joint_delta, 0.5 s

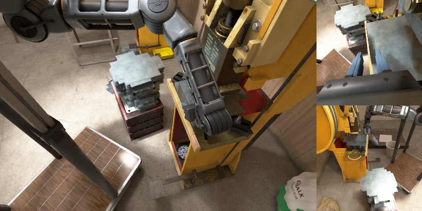R joints 59 97 127 75 -100 -108 6, 468 -514 817, 57 53 -63, 71 -70 5, 35. Torso joints 235. Camera 30 -631 1373, 53 32 -79, 51 -86 -1

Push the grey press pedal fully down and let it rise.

R578500508516544527544500 T499
